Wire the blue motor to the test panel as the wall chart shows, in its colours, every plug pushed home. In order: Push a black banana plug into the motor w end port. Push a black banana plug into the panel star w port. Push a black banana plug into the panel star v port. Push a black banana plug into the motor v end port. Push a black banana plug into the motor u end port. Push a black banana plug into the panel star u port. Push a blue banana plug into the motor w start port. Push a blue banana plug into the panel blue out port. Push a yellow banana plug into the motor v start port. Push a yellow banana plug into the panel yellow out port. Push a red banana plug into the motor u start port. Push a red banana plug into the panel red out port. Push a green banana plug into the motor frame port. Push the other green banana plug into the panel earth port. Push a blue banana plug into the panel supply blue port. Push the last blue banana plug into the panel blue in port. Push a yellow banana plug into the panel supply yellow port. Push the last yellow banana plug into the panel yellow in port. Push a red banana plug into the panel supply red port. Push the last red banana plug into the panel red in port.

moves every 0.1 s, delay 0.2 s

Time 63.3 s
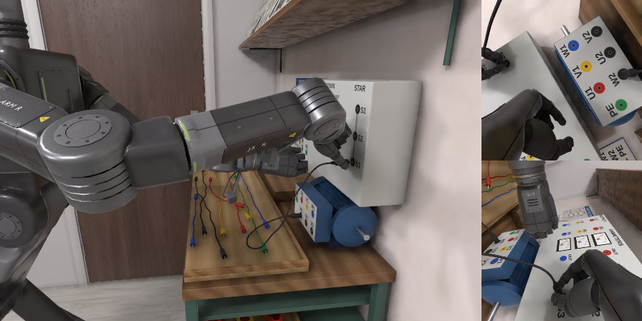C516 R553546397563573527489474596001t516536625i516558625m507545563r490543556l478542551e458526333 L539562441562517577422500563010t515471625i515436626m507457574r490460566l478461559e436559475

R503499501
hold
hold
hold
hold
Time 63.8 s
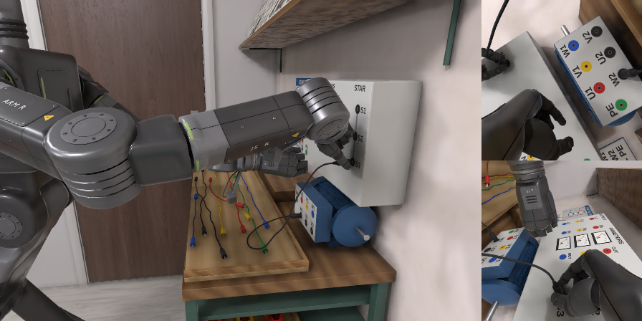C516 R554546397563573527489474596001t516536625i516558625m507545563r490543556l478542551e458526335 L539562441562517577422500563010t515471625i515436626m507457574r490460566l478461559e436559475

hold
R500499501t500508497i501492497
R499499501500500499500t500502499i500498499
R496499500t500499500i500501500
R493498500500500498500t500499500i500502500
R493498500t500498500i500502500
Ri500502500
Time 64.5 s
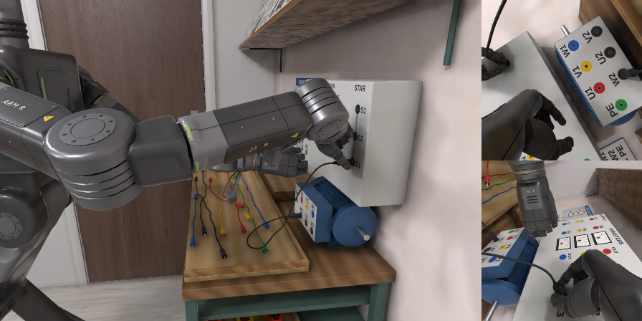C516 R554546397563573527489474596003t516534625i516560625m507545563r490543556l478542551e457526333 L539562441562517577422500563010t515471625i515436626m507457574r490460566l478461559e436559475

Rt500497500i499503500
Rt499504499i500498500m500498512r500497510l501497509
Rt499506499i500496500
Rt499506500
Rt500499500i500499500
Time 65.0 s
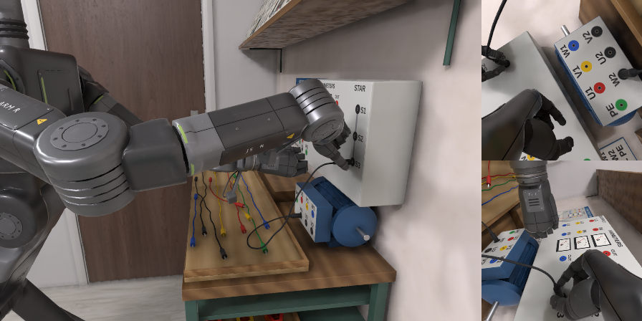C516 R553546397564572527489474596003t515534624i515561625m507543569r490540561l479539556e457527332 L539562441562517577422500563010t515471625i515436626m507457574r490460566l478461559e436559475

Rt501513495i502486495m500501499r500500499l500500499
Rt503527487i505473487m500500497r500500497l500500497
Rt505537481i508465480m500500497l501500497
R501498501t505535481m500500497r500500497l501501497
R504498500m500500497r500500497
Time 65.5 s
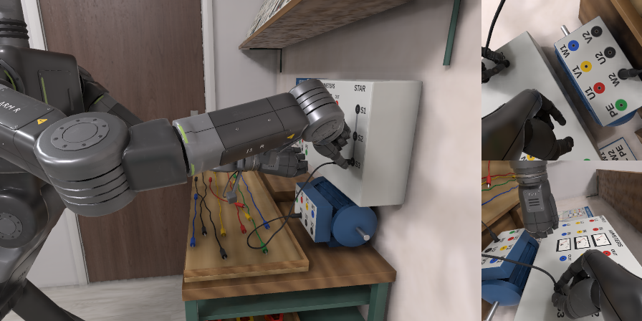C516 R553546397564572527489474596000t515537624i516558625m507543572r490540564l479539558e457527332 L539562441562517577422500563010t515471625i515436626m507457574r490460566l478461559e436559475

R508498499m500500497r500500497l500500498
R510498497t504534482m500500497r500500497l500500498
R512499497
R513499497m500500497r500501498l500501498
R511499498
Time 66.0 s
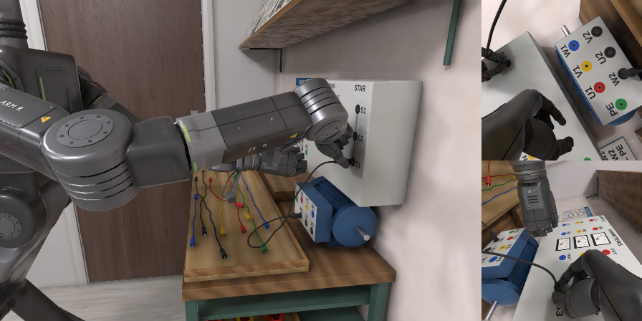C516 R554546397563572528488474596000t517538623i516558625m507544568r491540559l479539554e459526336 L538562441562517577422500563010t515471625i515436626m507457574r490460566l478461559e436559475

R509499498m500500497r499501498l500501498
R503500500
R498500502
R498500502m500501498r500502499l500501499
hold
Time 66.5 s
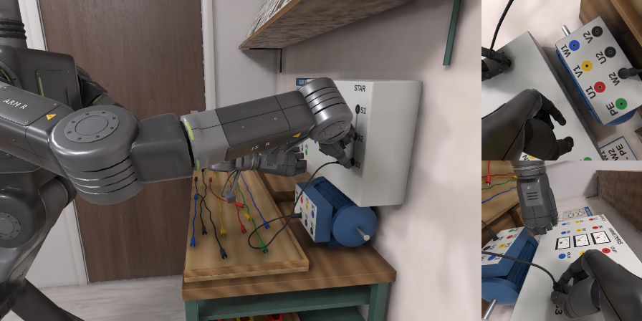C516 R555546397564572528488474596000t517537623i516558625m507544564r490541557l478541552e458526335 L538562441562517577422500563010t515471625i515436626m507457574r490460566l478461559e436559475

R499499502
hold
hold
Rt502519493i504482493 L494499503499499501500t500501500i500499500
Rt500501500i500499500 L488499505497497502500e500500506
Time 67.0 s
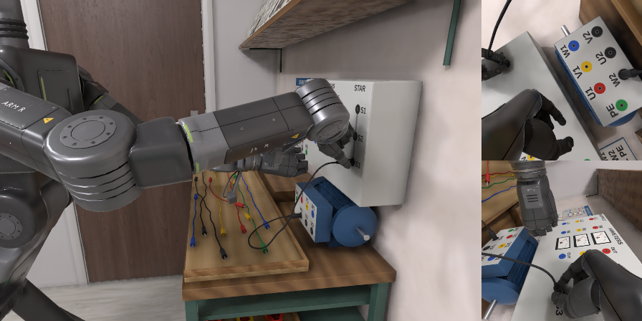C516 R555546397564572527488474596000t517537623i516558625m507545563r490543556l478542551e458526335 L539562441562517577422500563010t515471625i515436626m507457574r490460566l478461559e436559475

R499498502t500499500i499501500 L480499510495495504500e502498514
R497497501t499499500i498501500 L474499516494493506500e503497519
R493493499t499499499i499502499 L467501523493492508500e497504522
R488489498500502499500t500501499i500500499 L463502529493492510500
R482490498499506498500t500495499i499505500m500500502r500499501l500499501 L459503535493492510500
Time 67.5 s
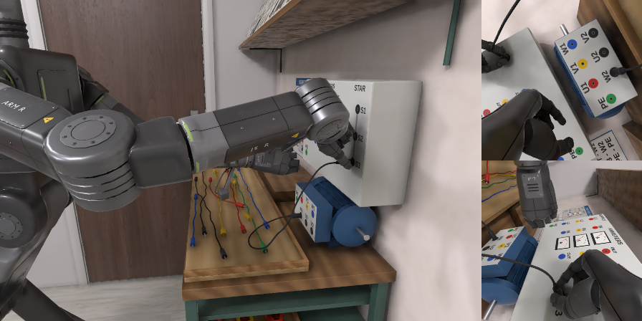C516 R554545397564572527488474596004t517534624i516560625m507545562r490543556l478542551e458526333 L530563446555526579418499557011t515472625i515435626m507457574r490460566l478461559e435560483

R477495498499511497500t499494501i499504501r500497503e482497469 L458503539494492510500
R473501499499514495500m499500505r500498506l501498505e478494465 L459505541494491510500
R470506501500516494500t499498501i500501500m500497506r500499504l501499504 L461505541494491510500
R469510504501515493500m500499507r500500503 L466506538495492509500
R470511506502513493500m500500505r500500502l501499503e481513483 L470505534496492507500
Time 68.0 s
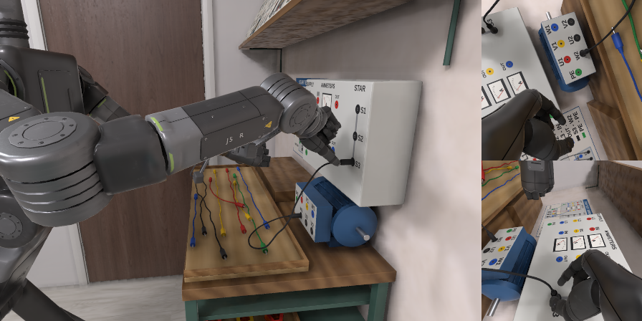C516 R545544395571568515503476597011t516528624i515565626m506544566r490540560l478540554e449524318 L510566463538544581412491547011t515472625i515435626m507457574r490460566l478461559e426567495

R470513506502512494500m499501504r500500502e482530492 L472506533496492506500
R469515505502514493500r500500502l500499502e479549500 L470506535496491506500
R467517504502516493500m500500502r500500502l500500502e476557507 L468507539495490506500
R465519505502518493500r500500502e474558513 L465508542495489505500
R464520505502519494500r500500502e474555518 L464509545495488503500
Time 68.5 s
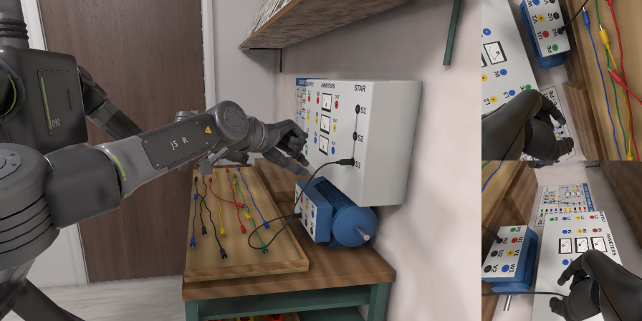C516 R530550397580560499522472593011t516528625i515565625m506543573r490540564l479539558e438540314 L494569480522554581408484536011t515472625i515435626m507457574r490460566l478461559e417571505

R465522505503520497500e476550523 L463511545495488500500
R466524505503521499500 L463512545495488498500
R467525505502520502500 L464513545495488495500
R468526505502519505500 L465515545495489494500
R469527505501519508500 L465518544495489493500
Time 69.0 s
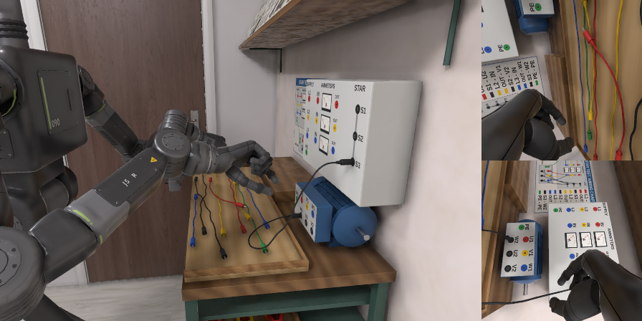C516 R512561398579556476549465580011t516528625i515565625m506543574r490540566l479539559e426564325 L475575502506562578403485519011t515472625i515435626m507457574r490460566l478461559e398574519

R471529506500519510500 L466519541495490492500e444490529
R473531506499518512500 L471520536495490492500
R474533506499517513500 L476521531495490492500
R478533505499517513500 L483521523494490493500
R483532504498517512500 L489519515494491495500
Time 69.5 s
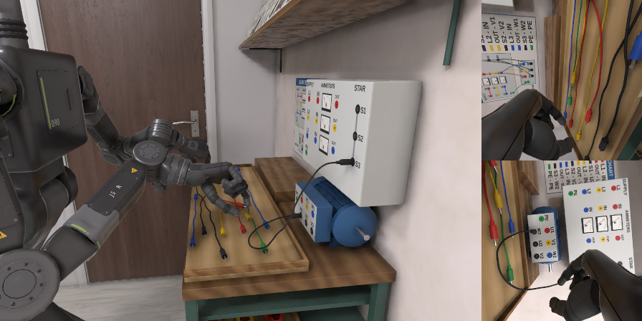C516 R497576400559567455576473560011t516528625i515565625m506543574r490540566l479539559e419577341 L459585522501569573400499501011t515472625i515435626m507457574r490460566l478461559e371570531

R489529502498517511500e499509530 L494514508496494497500
R494526502498516510500 L497509504498496498500
R498518501498513507500 L500504501
R499512501498510505500
R500506500499506503500
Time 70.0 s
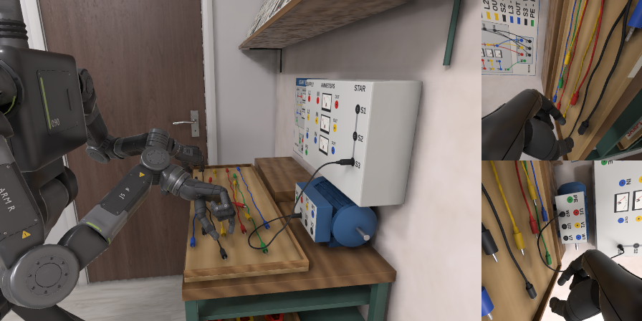C516 R489591401531574440593490536011t516528625i515565625m506543574r490540566l479539559e418582356 L454593528498574567401506490011t515472625i515435626m507457574r490460566l478461559e363570531

R500503499
hold
hold
hold
L500499499
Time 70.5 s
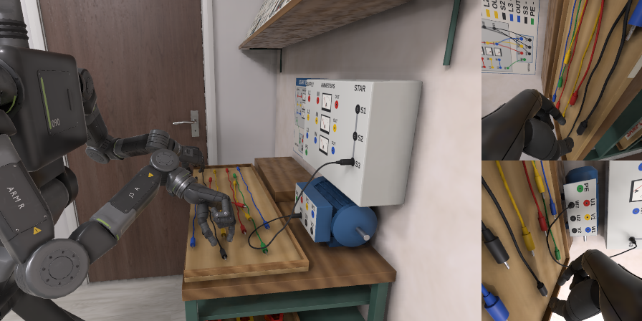C516 R488593401524574437595494529011t516528625i515565625m506543574r490540566l479539559e418582358 L454593528498574567401506490011t515472625i515435626m507457574r490460566l478461559e364570531

hold
R501500499 L501499498
R502500498 L501499497
hold
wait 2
R500507499 L500506499500501500500
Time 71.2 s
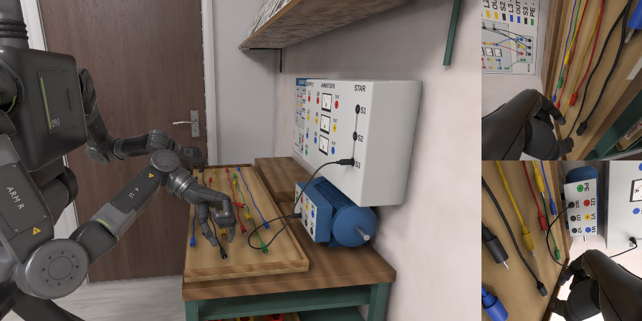C516 R489593401524574437595494530011t516528625i515565625m506543574r490540566l479539559e418582358 L454593528498574567401506490011t515472625i515435626m507457574r490460566l478461559e364570531

R500514498 L500513500500502500500
R500518498500499500500 L500518500
R501517498 L500517500500501500500
R501514499 L500513499
R500509499 L500508499500501500500
R500505499t501500500
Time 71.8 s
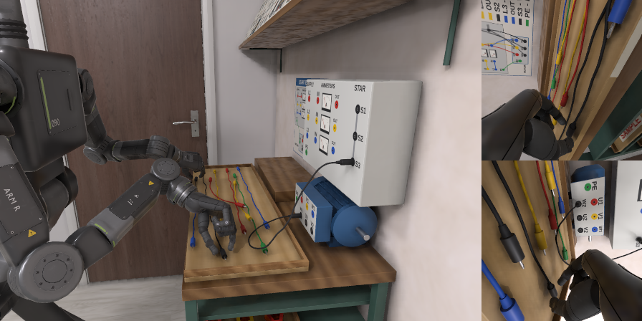C516 R489600400525574437595494530011t515528625i515565625m506543574r490540566l479539559e416583357 L454600528499574567401506491011t515472625i515435626m507457574r490460566l478461559e361570530

L501502499
Rt504499500
hold
Rt504502500i499498500 Lt500496500i500503500
Rt503503501i500496501 Lt500494500i500505500
Ri500496500 Lt501498500i501505500
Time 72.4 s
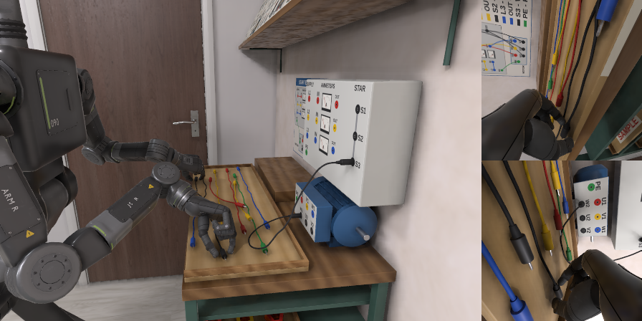C516 R489601401525574437595494530010t512529624i515565625m506543574r490540566l479539559e415583357 L454601528500574568401507492011t515472625i515435625m507457574r490460566l478461559e361570530

Rt503504501i501494500 Li501507500
Rt503506500i501493500 Lt501501499i501508499
Rt503507500i501493500 Li501509499
Rt503508499i501491499 Li501510499
R500504497t503503500i501491499 Li501510499
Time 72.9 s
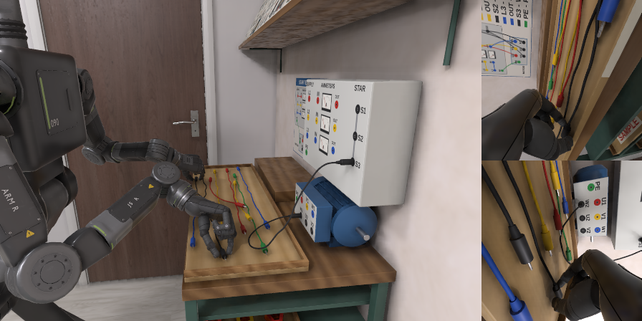C516 R489601401525574437595493530004t512532625i515560627m506543574r490540566l479539559e415583357 L454601528500574568401507492008t515470624i515438627m507457574r490460566l478461559e361570530

Rt503506498i501491497m500500499r500500499 Lt500499500
Rt503511496i502487495m500500497r500500497l500501498 Lt501494499i502512496m500500499r500500499l501500499
Rt504512496i503486495l501500497 Lt501489498i503516495m500500497r500500497l501500497
Rt503511497i503485495m500500497r500500497l501500497 Lt501489498i503516495
Rm500500497r500500497l501500498 Lm500500497r500500497l501500497
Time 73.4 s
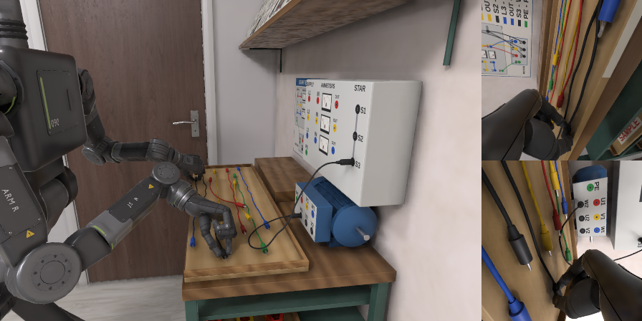C516 R489601401526574438595493531000t513536624i516558627m507543572r490540564l479539558e415583357 L455601528500574568401507492003t515468624i516443627m507456574r490460565l479461559e361570530

Ri502485495m500500497r500500497l500500498 Lm500500497r500500497
R499503498 L499502499m500500497l500500498
R499497500t502510497m500500497r500500497l500500498 L499496497m500500497r500500497l500500498
R498489501 L500488495
R499482503t502509497i502487496m500500497r500501497l500501498 L501482494m500500497r500499497l500499498
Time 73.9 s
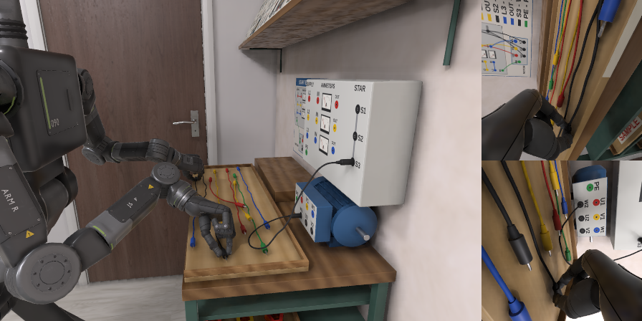C516 R489601400526574437595493530000t513536624i516558627m507543568r490540560l479539555e415583357 L454601528500574568401507492001t515467624i516444627m507456569r490460561l479460555e361570530

R499482503t502507498i502491497m500500497r500501499 L501481495t501494498i501509497m500500497l500499498e508498503
R500488502t501506499i501493498m500501499r499502500l500501500 L500488497t500496499i500507498m500499498l500499499
Rt501508498m500501501 Lt501495498i500506498m500499500r499499501l500500501
Rm500500502r500501501l500500501 Lt501494498m500500502
R500500499m500500502r500500502l500500501 Lr500499502l500500502
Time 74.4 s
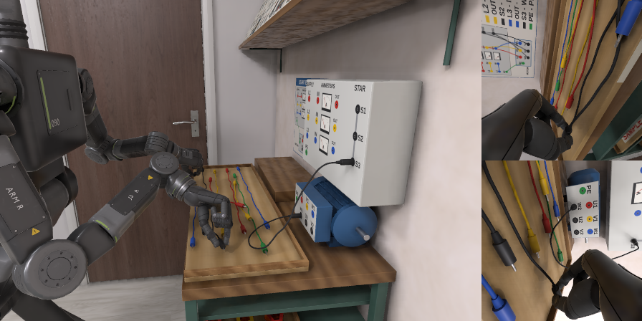C516 R488594402525574438595494530002t513534625i516557626m507544565r490541558l479540553e417582359 L454594526499574567400506492003t515469625i516445627m507456565r490459557l479459552e363570531

hold
R500497499501499500500 L501496497500501501500m500500501
R500491499501498500500 L501492494499503501500t501493499
R500482498502496499500i502492498 L501486489499507501500
R500471496504493499500e508495489 L501478484498511502500
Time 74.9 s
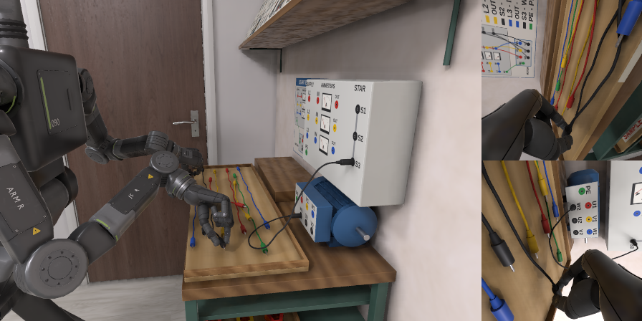C516 R488594402525574438595493531001t513534625i516557626m507544567r490541560l478540554e417582359 L454594526499574567400505493003t515468624i516445626m507456567r490458560l478459554e364570531

R500460493505492498500e511493486 L502472479497513504500
R500451490505491498500e514491487 L503468474497514505500
R503448485505491498500e515489487 L504466469497514506500i501508498
R507448478505491499500e517487482 L505464463496513506500i501507498
R513457470505491499500t502509498i500491497r500500499 L506463458495513507500t501493498i502509497m500500499r500500499l501500499
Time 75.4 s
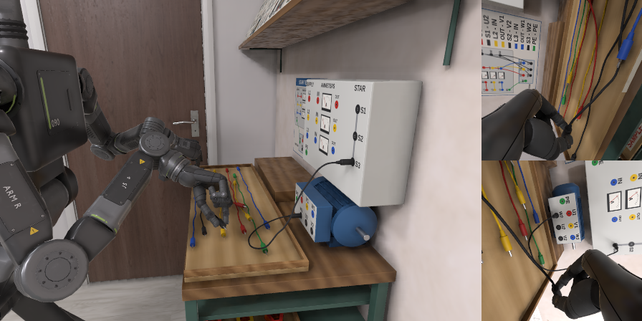C516 R489576400535577447590488542001t513534625i517557627m507544567r490541560l478540554e423579353 L456582516508577563401500513003t515468625i516444627m507456567r490458560l478459554e371567534

R520468461506491498500t502508498i500492497 L508463453495513507500t500493498i501506498
R528483459506491498500t502509498i501491497m500500499 L508466453496513506500t501490497i501505498
R533496462505492498500t502511497i502490497r500501499l501500499 L509471453495512505500t501488497i501505498m500500499l500500499e559497477
R537505466504492498500t502512496i502489496m500500498r500501498l500501498 L509476453495512505500t501490497i501504498r500499499e559475496
R543511471505492498500t502513496i502488496m500500497r500501498 L511479452494512504500e558463503
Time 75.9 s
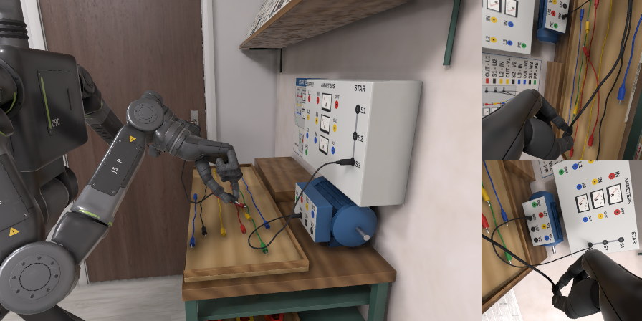C516 R499560384544581461582482554001t513534625i516557626m507544567r490541559l478540554e425572337 L459565494514583555407492535003t515470625i517447626m507456566r490458559l479459553e399569525

R549513476505491498500t502514496i502487495r500501498 L512482450494512504500t501489497i500505498e552465497
R554515481505491498500i502486495l500500499 L514485446493513503500t501487497m500500499e546471488
R556513484505491498500 L516489445493514501500t501486496i501506497m500499498r499500499l500499499e537480481
R558512489506491498500m500501499r500500499 L518494445493514499500i501507497r499500498e528492475
R556509494506491497500 L519499446493514498500t501486496i501509497m500499498l500499499
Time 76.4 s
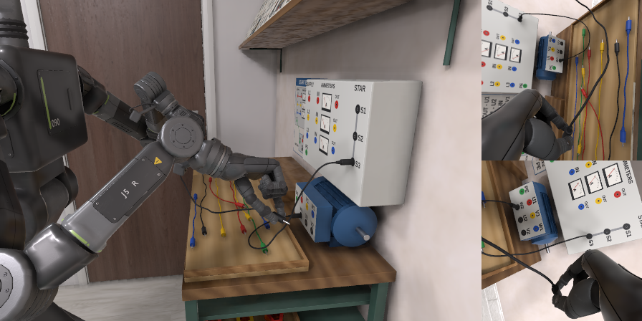C516 R523566372551582474573475564001t513535625i516556626m507544564r490543557l478541551e427566329 L466556469519588544417491555003t515470625i516447626m507456565r490457558l478459553e424554522

R552506498505491497500 L521503446493514496500
R545504501504491497500 L523507448493513494500r500499499
R537502502504493498500 L526511450493513493500
R528501503503495498500 L528516453494513492500
R517500503501497499500 L531520457495513491500
